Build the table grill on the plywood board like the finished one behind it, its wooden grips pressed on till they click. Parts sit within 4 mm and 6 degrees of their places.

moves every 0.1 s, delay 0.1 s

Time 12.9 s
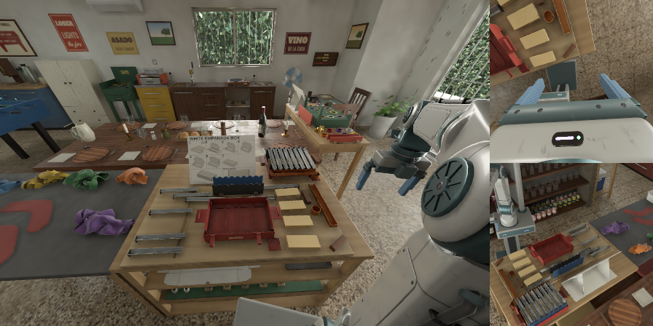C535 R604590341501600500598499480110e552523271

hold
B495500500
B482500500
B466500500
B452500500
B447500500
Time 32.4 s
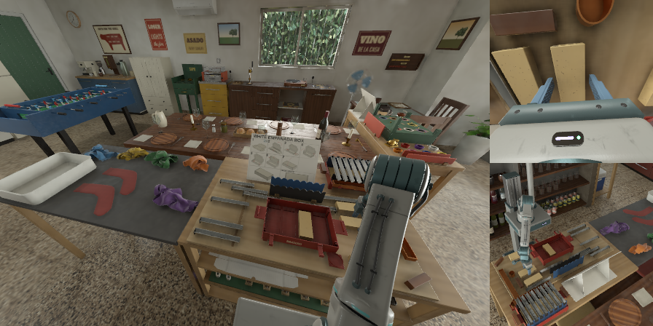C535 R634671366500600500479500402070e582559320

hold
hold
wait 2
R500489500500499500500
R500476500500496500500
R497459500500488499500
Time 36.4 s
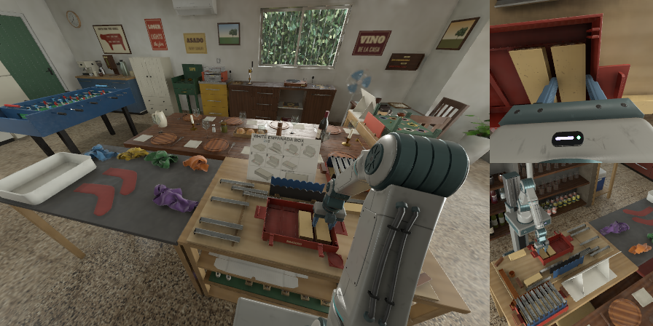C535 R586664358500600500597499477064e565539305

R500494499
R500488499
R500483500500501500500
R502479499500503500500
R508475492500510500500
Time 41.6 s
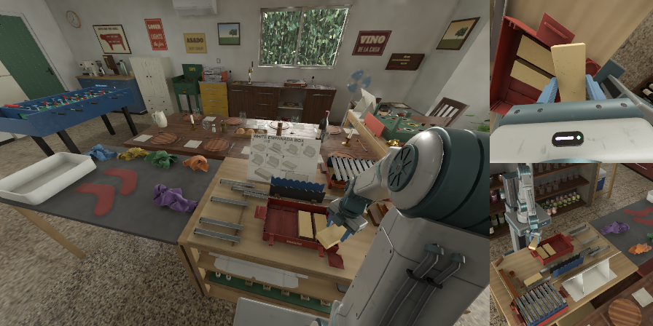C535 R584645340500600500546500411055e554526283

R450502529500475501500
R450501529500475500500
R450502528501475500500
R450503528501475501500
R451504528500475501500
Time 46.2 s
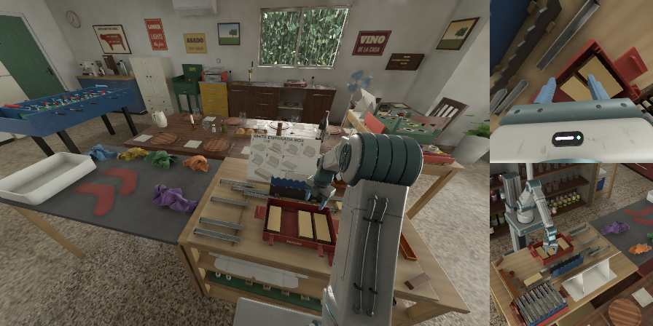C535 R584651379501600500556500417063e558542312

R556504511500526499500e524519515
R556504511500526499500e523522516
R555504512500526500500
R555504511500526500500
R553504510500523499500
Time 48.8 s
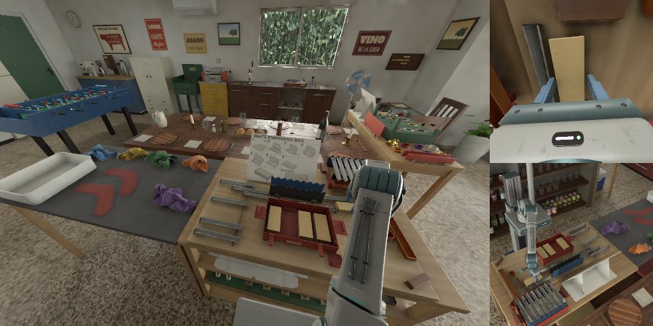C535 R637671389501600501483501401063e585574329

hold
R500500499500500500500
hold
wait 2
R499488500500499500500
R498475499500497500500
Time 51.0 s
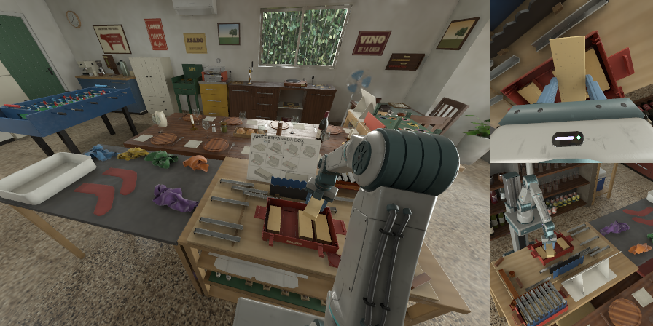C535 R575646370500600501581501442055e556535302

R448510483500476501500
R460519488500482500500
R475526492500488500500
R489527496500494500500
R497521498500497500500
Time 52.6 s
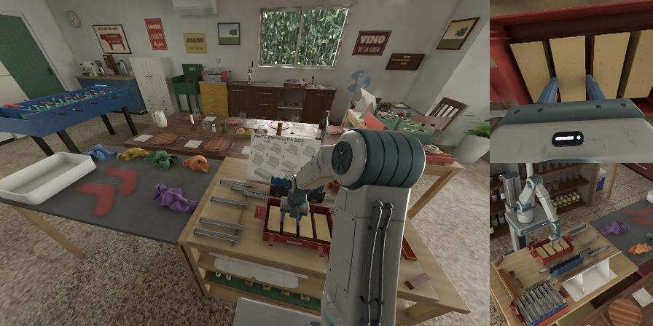C535 R551663364500600501597500477055e550537306

R500503500
hold
R500499500
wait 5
R500499500500500500510
R500500500500500500505
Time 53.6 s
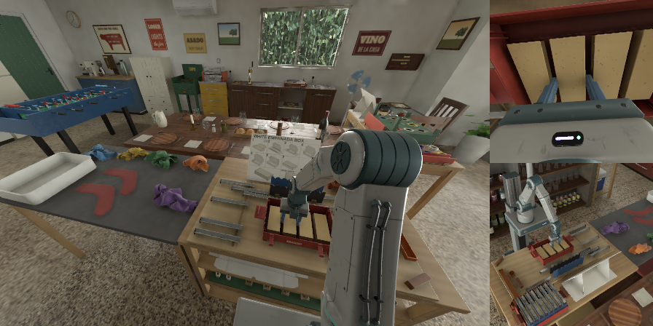C535 R551664363500600501597500477055e550537307

hold
hold
hold
R500496500
R500491500
R500484500500501500500
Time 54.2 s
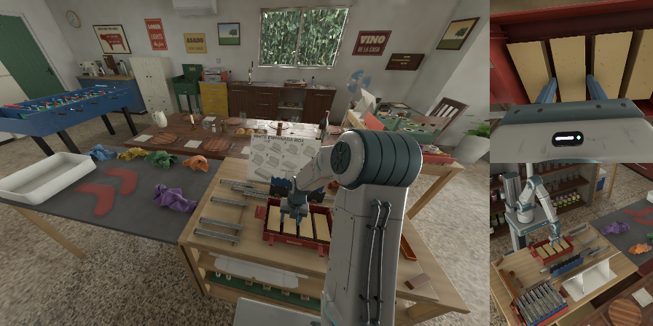C535 R551664363500600501597500477060e550537307

R500479501500502500500
R501477509500509500500
R503478519499519500460
R504482526499528500500
R503486529499532499500
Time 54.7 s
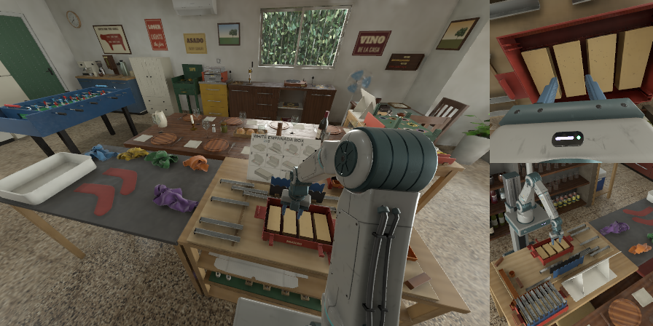C535 R552653367500600501593500464039e549534303

R503488529500534499500
R504490529500535499500
R504491529500536500500
R504492530500535500500
R504492530499535500500
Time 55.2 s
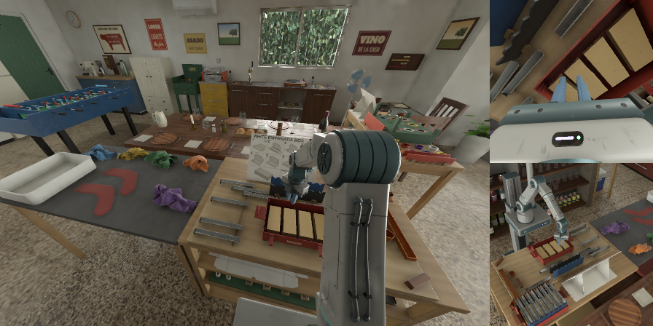C535 R554647382501600499556499417020e545539310

R504492530499535500500
R504492530500535500500
R504493530500535499500
R503497527499529500500
R502502522500520500500
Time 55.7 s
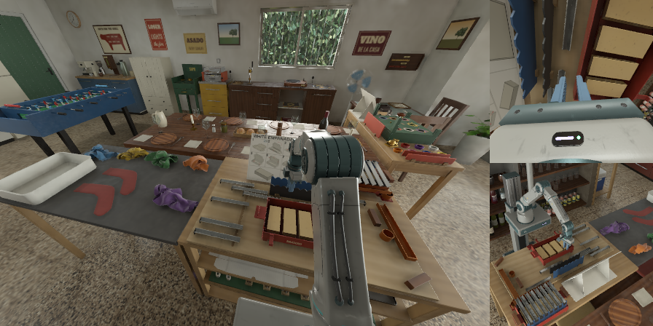C535 R556643398500600498496498400020e541547321

R502504513500511500500
R501502505
hold
hold
R502500501
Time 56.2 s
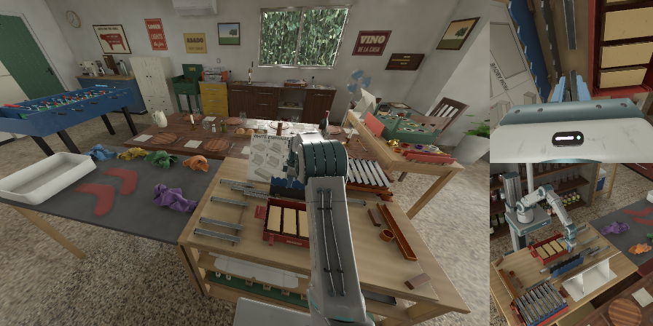C535 R557644404500600497476497403020e541552326

R511502505
R522505509
R531509512501499500500
R533512513
R525521510
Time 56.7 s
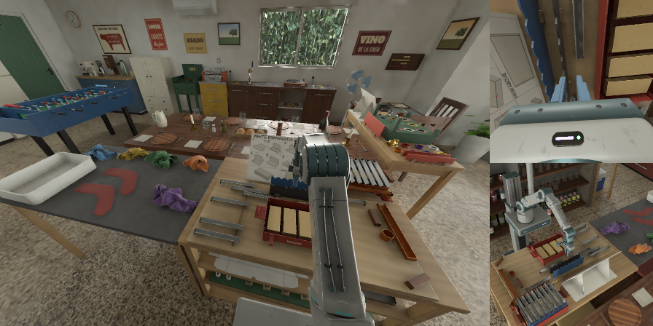C535 R567646408500600498477498403020e545555329

R514529506
R505530502
R501525500
R500519500
R500514500
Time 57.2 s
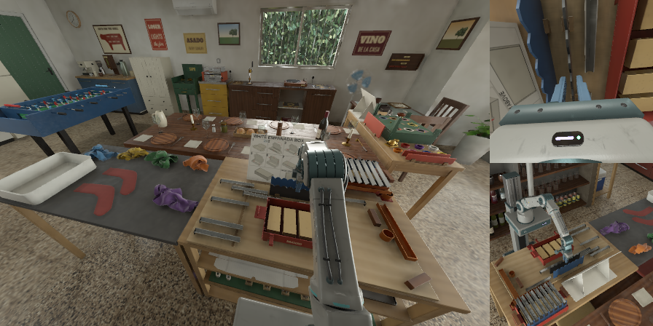C535 R572659410500600498477498403020e549563334

hold
hold
R500500499
R500500500500500500480
R500500500
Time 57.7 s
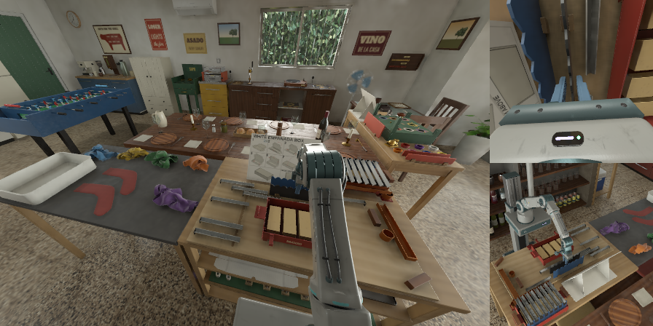C535 R572662410500600498477498403019e549565335

hold
hold
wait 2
R501493500
R501486500
R500476500
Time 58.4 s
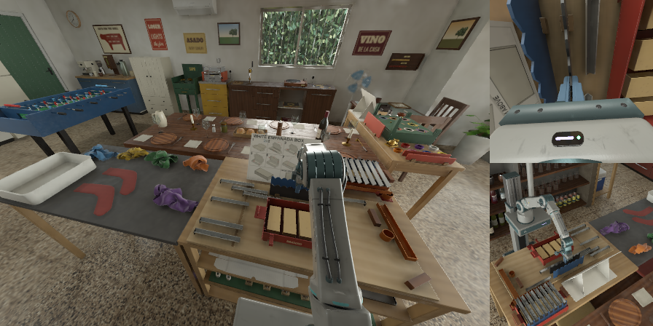C535 R572661409500600498477498403004e549564335

R499469498
R497461488
R495458476
R491462463
R489472455501500500500
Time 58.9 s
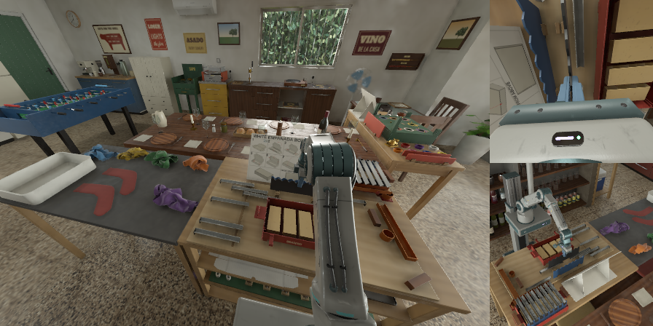C535 R571644403500600499477499403004e547555328

R488481451
R488485448
R489489447500500500500
R488491447
R488492447
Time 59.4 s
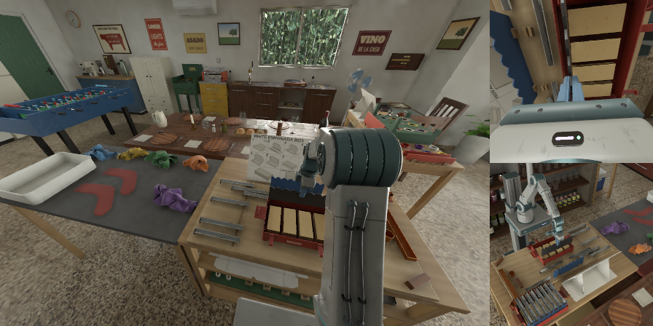C535 R564637377500600500477500403004e543536306

R487493447500500500500
R488494448501500500500
R489496450
R491502457
R492508467
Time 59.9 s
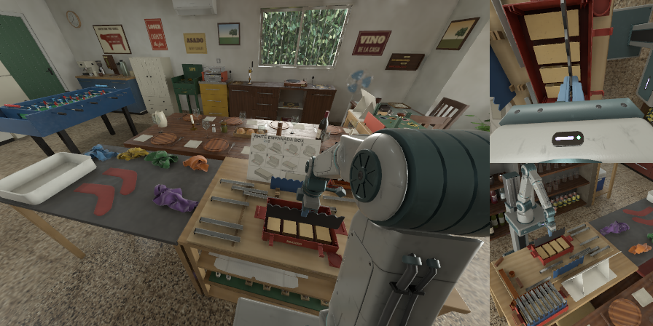C535 R558635351500600501477502403004e542526283

R495513482
R499514494
R501509500
hold
hold
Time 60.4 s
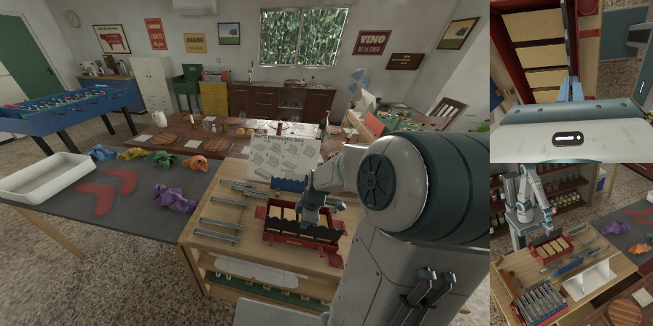C535 R556642344500600501477501403004e542525279

hold
R500498500
R499499500500500501500
R498499499501500502500
R499499499501500502500
R500499499
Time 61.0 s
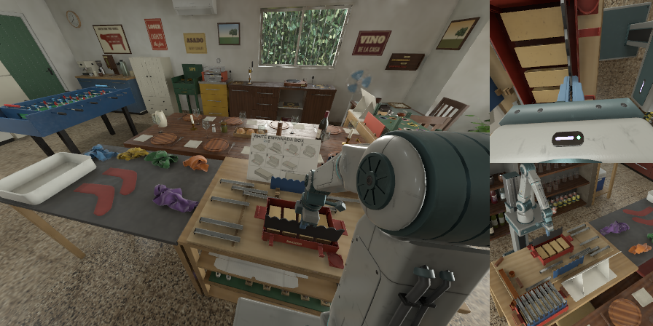C535 R556642344499600501478501403004e542525279

R500500498
hold
R499499497
R500499497500500501500
R501499499
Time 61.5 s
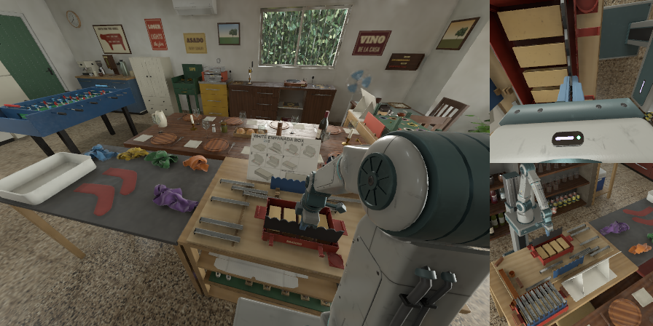C535 R556643344498600502478501403004e542525279

R502499500
R502500500
R502500499500500499500
R501500499
R500499499499500499500
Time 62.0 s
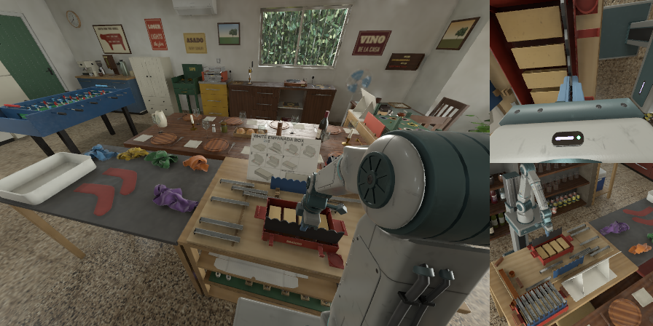C535 R556644343498600502478501403004e542525280

R499499500499500499500
R500499501
R500500502
R501500503
R500500501
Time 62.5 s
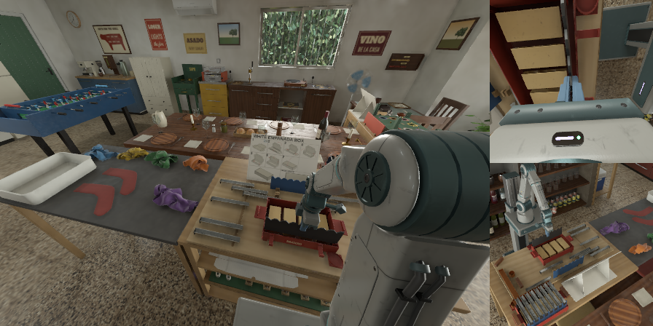C535 R556644344498600501478500402004e542525281

R499500499501500499500
R499500498
R499501498500500499500
R500502500
R500503500
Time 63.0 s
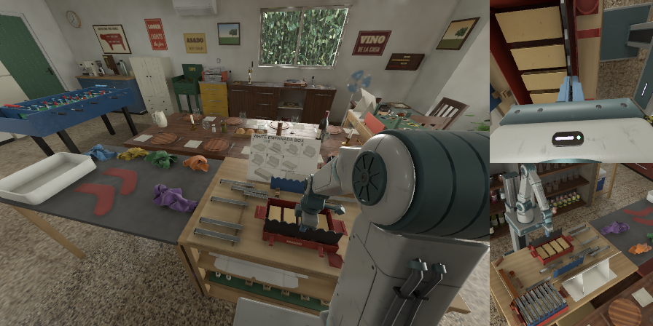C535 R556646343500600501477501403004e542525282

R500503500
R500503500
R500503500
R500503499
R500503499
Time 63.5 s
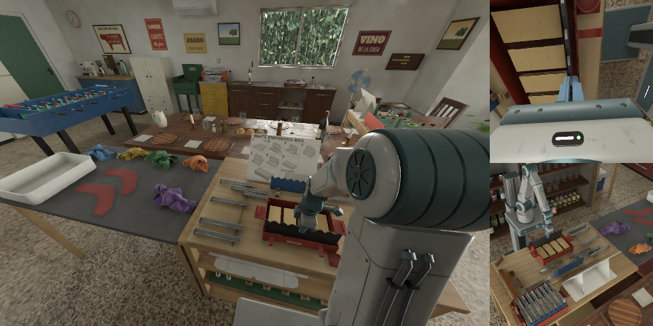C535 R556648344501600501477501403004e541526284

R500503500
R500504500
R500503500
R500503499
R500503500
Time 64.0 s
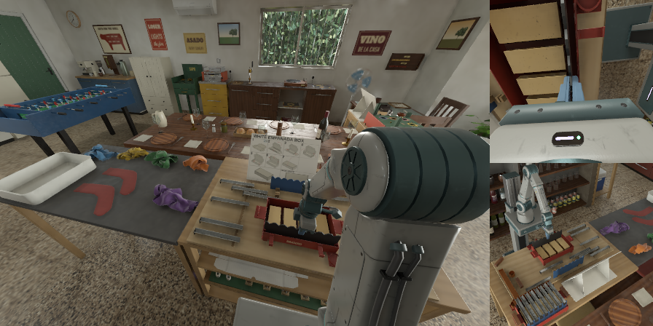C535 R556651344501600501477501403004e541527287

R500504500
R500503500
R500503499
R500502500
R500501500
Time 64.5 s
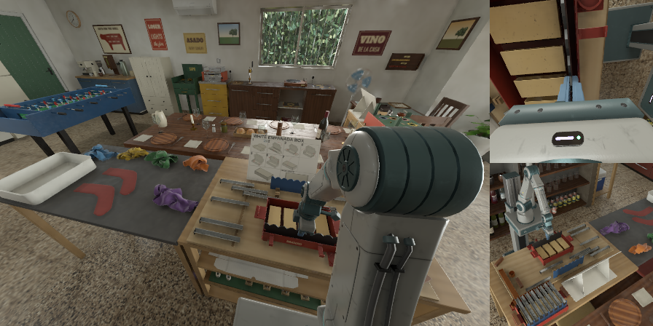C535 R556654344501600501478501403004e541528289

hold
hold
R500500499500500500514
hold
hold
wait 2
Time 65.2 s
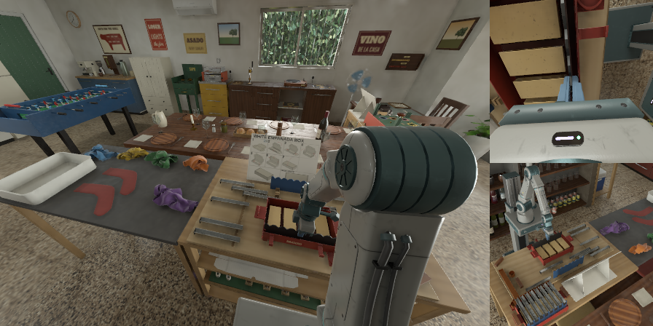C535 R556655344501600501477501403004e541528290

hold
R500499500
R500494500
R500489500
R500484500
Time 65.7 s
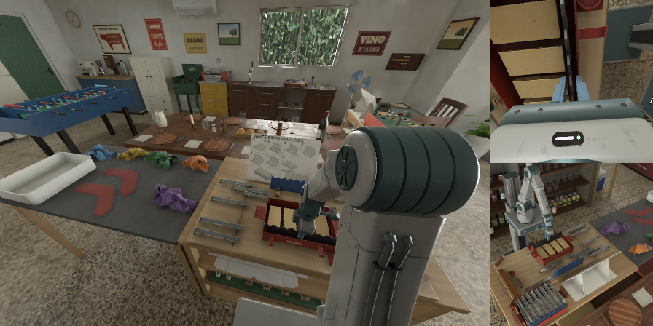C535 R556654343501600501477501403018e541528289

R500481501
R500477506
R500474513
R502478530
R502485545
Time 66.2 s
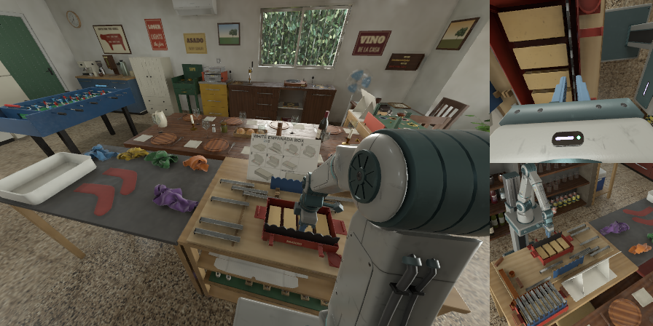C535 R556644346501600501477501403018e541525282

R502492555499500501500
R502495556
R503497556499499500500
R503498556
R502499556500500500500
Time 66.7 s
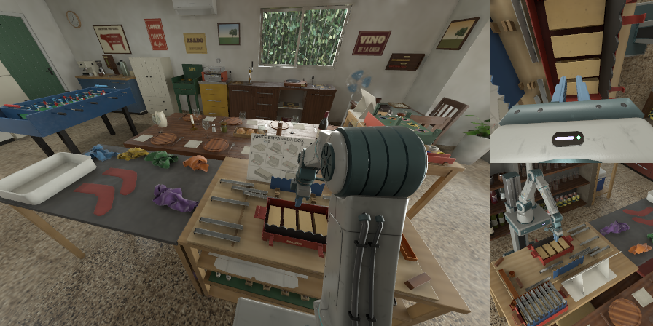C535 R557638372501600499478499402018e540533301

R503499555
R503499556500500500500
R503499556
R502500551500500501500
R502501545
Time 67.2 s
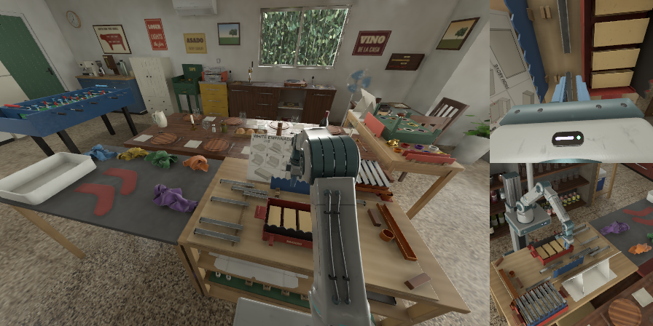C535 R559638401501600498478498402018e541548322

R502504533500500500500
R501507522
R500505510
R500502504
hold
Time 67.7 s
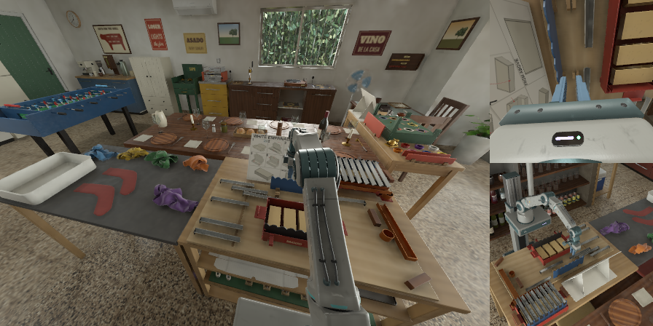C535 R560640416500600497478497403018e543562334

R500500500
R502500500
R511502504
R522505508
R531509511
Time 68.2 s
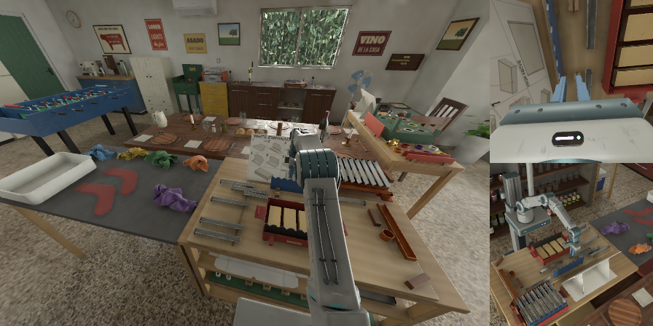C535 R563640418500600498478498403018e544563335

R533512512
R525521509
R514530505
R505530502
R501526501
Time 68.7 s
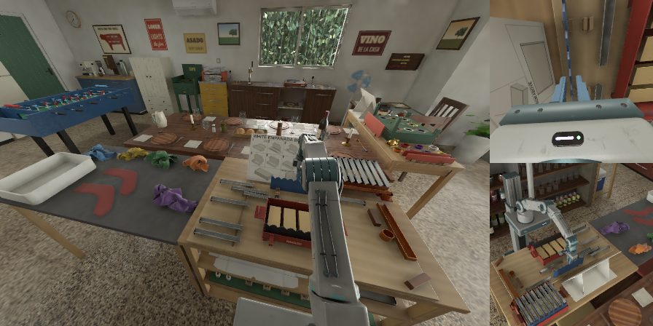C535 R575651422500600497478497403018e552573340

R500519500501501500500
R500513499
R500506500
hold
R500500500
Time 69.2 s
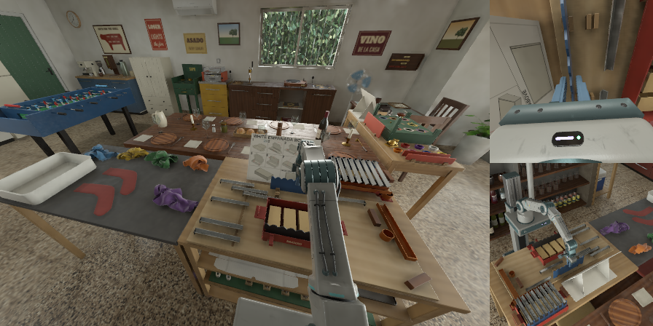C535 R575659422500600498477498403018e552576342

R500499500500500500482
hold
hold
hold
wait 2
R500493500
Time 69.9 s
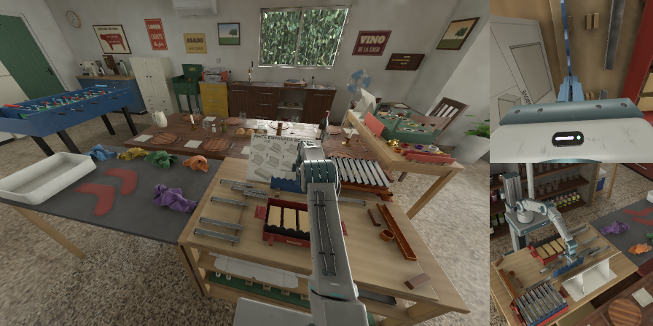C535 R575658422500600498477498403004e552576342

R500486500
R500475499
R499467495
R496463483
R492461469501499500500
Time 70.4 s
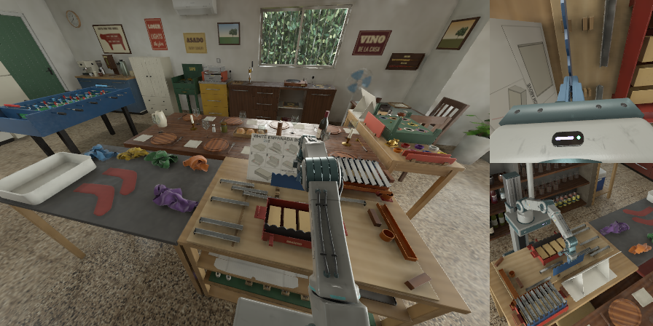C535 R575649420500600498477498403004e552573339

R489466456
R487475449501500499500
R487484447
R487487448501500500500
R489489453
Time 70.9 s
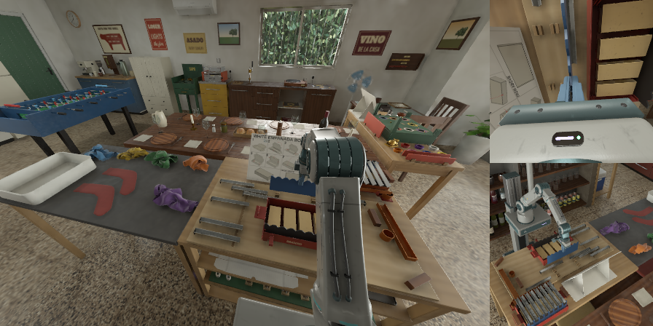C535 R568637397501600500478500403004e545548321

R491492460
R493500474
R496507487
R499506496
R500501499
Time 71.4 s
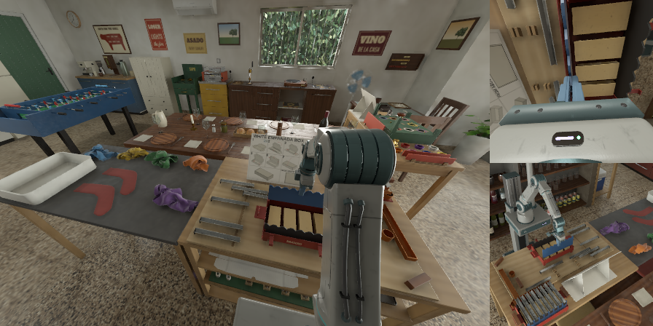C535 R565638382501600500478500403004e543537308

hold
hold
hold
R501497501501501501500
R503497501502501502500
R503498501501500502500
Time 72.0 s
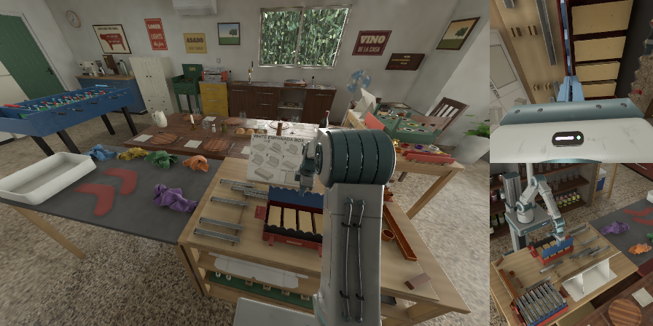C535 R565638383500600501477501403004e543537308

R502499499500500501500
hold
R499498498
R499498497
R500498496
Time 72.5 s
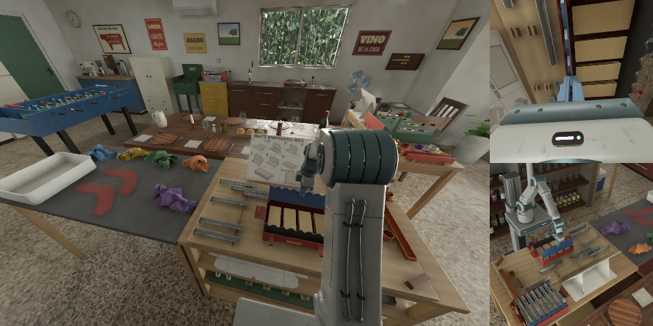C535 R565639382498600502477501403004e544537308

R501499498
hold
R501500500
R501500499
R501500498500500499500
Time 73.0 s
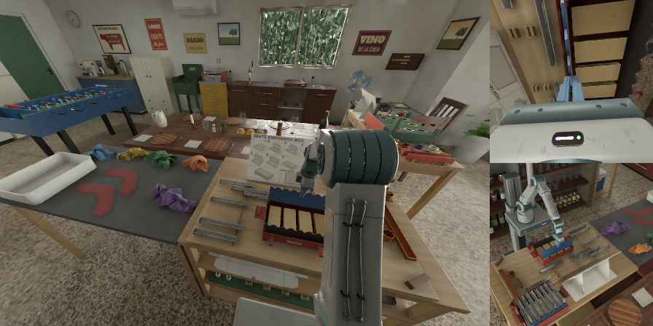C535 R566640382498600502477501403004e544537308

Re503500500
R500498500
R501498501
R501498502
R500498502
